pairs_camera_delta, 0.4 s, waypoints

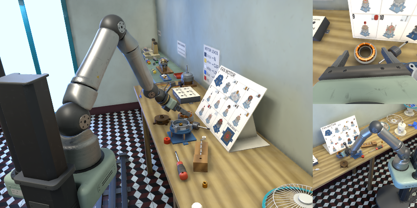R 138 34 1337, 74 44 50, 39 32 -86, 101. Base. Camera 610, -7 -92 -38

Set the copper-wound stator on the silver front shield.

position x=+17 y=+32 z=+19 | base forward=+0 left=+0 turn_left=+0.0
